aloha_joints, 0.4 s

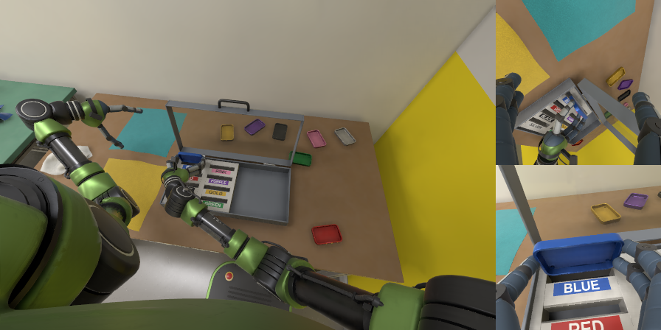R joints -67 23 73 -44 -35 152, 494 330 926, 91 -2 -41, -1 -100 2, 91, tips 0 -55 146, 12 57 146, -12 49 147. L joints 55 33 85 75 -102 130, 524 553 1032, 31 -45 -84, 78 -39 49, 126, tips 0 75 145, 12 -74 147, -12 -74 147. Torso joints 608. Base. Camera 101 17 1599, 52 10 -85, 19 -98 0
[0.962, 0.584, 1.480, 1.308, -1.786, 2.270, 1.00, 0.000, 0.075, 0.145, 0.012, -0.074, 0.147, -0.012, -0.074, 0.147, -1.165, 0.398, 1.282, -0.774, -0.614, 2.659, 0.72, 0.000, -0.055, 0.146, 0.012, 0.057, 0.146, -0.012, 0.049, 0.147, 0.608, 0.000, 0.000, 0.000]

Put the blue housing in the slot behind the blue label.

[0.963, 0.584, 1.481, 1.308, -1.786, 2.270, 1.00, 0.000, 0.075, 0.145, 0.012, -0.074, 0.147, -0.012, -0.074, 0.147, -1.163, 0.409, 1.285, -0.712, -0.647, 2.628, 0.60, 0.000, -0.044, 0.147, 0.012, 0.043, 0.147, -0.012, 0.047, 0.147, 0.608, 0.000, 0.000, 0.000]
